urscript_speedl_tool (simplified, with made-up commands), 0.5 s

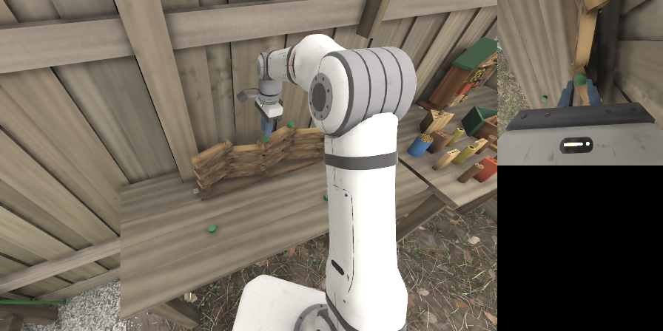R 62 471 592, 0 100 0, -37 0 93, 24. Base. Head 16 48. Camera 713, 0 74 67, 100 0 0

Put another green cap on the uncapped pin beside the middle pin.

speedl(in_tool([-0.089, -0.101, 0.002, 0.00, 0.00, 0.00]), a=5)
rq_move(162)
set_base([0.000, 0.000, 0.000])
set_head([0.00, 0.00])
